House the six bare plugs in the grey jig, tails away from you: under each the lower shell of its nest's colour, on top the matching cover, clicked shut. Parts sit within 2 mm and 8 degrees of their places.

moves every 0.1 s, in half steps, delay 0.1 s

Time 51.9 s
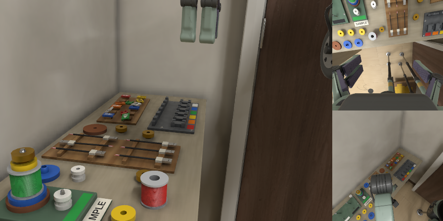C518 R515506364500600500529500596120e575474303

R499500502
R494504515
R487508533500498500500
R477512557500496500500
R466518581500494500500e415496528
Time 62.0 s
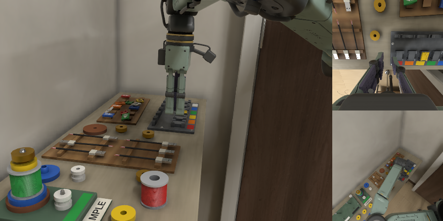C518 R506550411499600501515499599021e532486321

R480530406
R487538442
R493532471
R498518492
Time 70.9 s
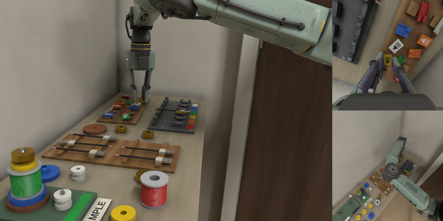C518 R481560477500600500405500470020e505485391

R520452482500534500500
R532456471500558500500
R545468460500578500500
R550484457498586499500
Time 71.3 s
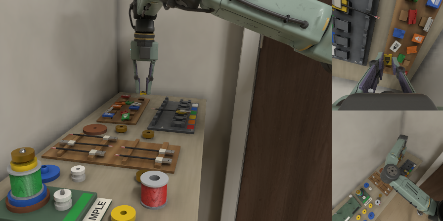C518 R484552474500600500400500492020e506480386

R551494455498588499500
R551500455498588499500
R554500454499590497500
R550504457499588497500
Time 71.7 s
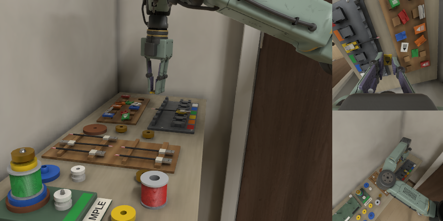C518 R496550464499600500418499558020e507481373

R551508455498592499500
R551516455500592500500
R552520456500590500500
R547520460498580499500
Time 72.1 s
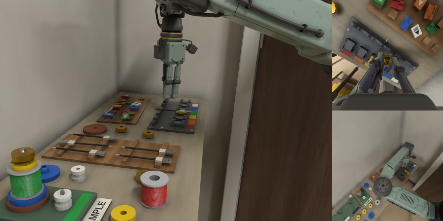C518 R506552455499600501469499595020e507485363

R540518467498568499500
R526512477498548499500
R517510485498530499500
R507504493500514500500
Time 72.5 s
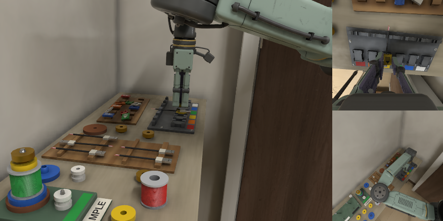C518 R513555448500600500512500599020e508488358

hold
hold
hold
R499504502
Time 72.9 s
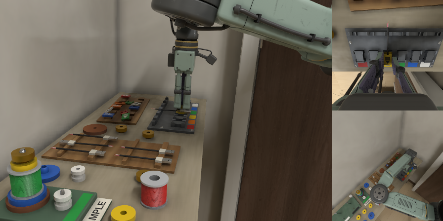C518 R514555448500600500515500599020e508488358

R497508501
R498512499
R500512500
R500510500
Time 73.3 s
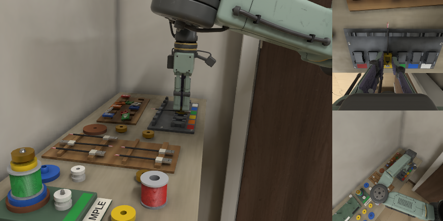C518 R514557448500600500515500599020e508489358

R500506500
R500504500
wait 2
R500498500
R500494500
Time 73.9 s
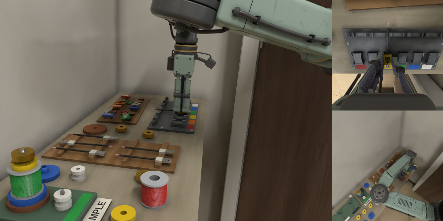C518 R514558448500600500515500599020e507489358

R500488500
R500484500
R500488500
hold
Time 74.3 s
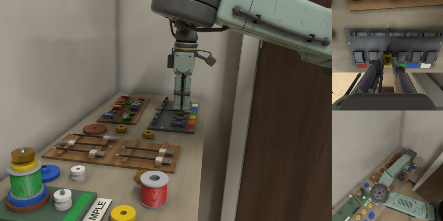C518 R514555448500600500515500599020e508488358

hold
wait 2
R500504500
R500510500
R500512500
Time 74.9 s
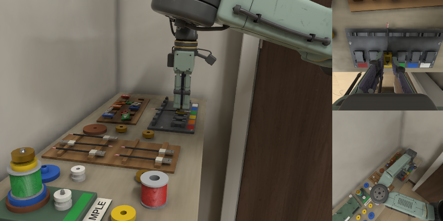C518 R514556448500600500515500599020e508489358

R500510500
R500508500
R500508500
hold
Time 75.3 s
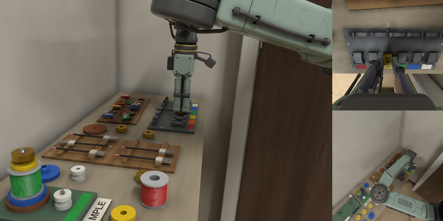C518 R514558448500600500515500599020e507489358

hold
R500498500
R500494500
R500488500
R500484500
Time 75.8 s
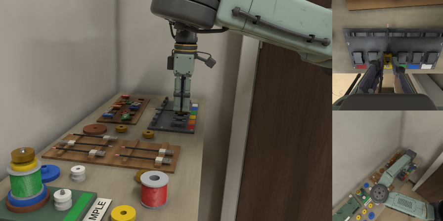C518 R514557448500600500515500599020e508489358

hold
R500496500
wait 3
R500504500
R499508502
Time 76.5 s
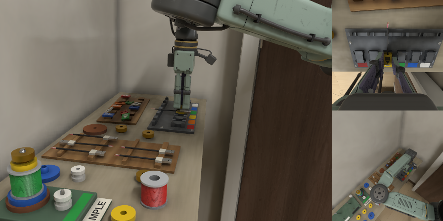C518 R514555448500600500515500599020e508488358

R499512502
R499510502
R500508500
R501508498
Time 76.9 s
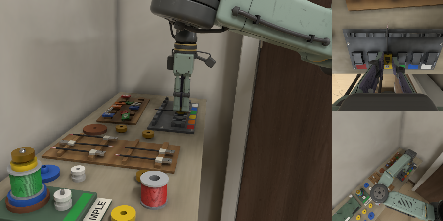C518 R514557448500600500515500599020e507489358

hold
hold
R500498500
R500494500
R500488500
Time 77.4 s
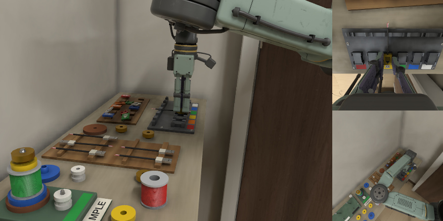C518 R514557448500600500515500599020e507489358

R501484498
hold
R500496500
hold
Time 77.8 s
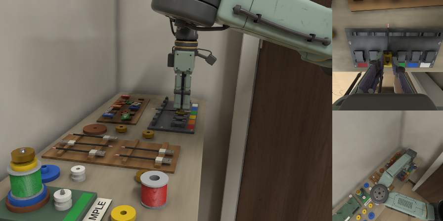C518 R514555448500600500515500599020e508488358

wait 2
R500504500
R501508498
R501512498
R500510500
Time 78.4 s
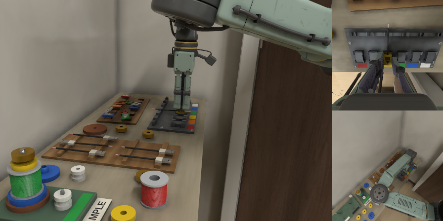C518 R514556448500600500515500599020e508489358

R500508500
R500508500
hold
hold
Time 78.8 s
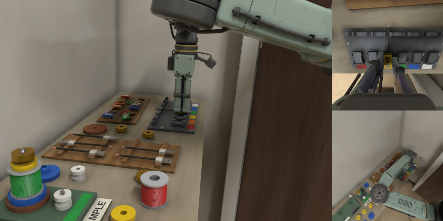C518 R514558448500600500515500599020e507489358

R500510500
R500518500
R500524500
R500528500
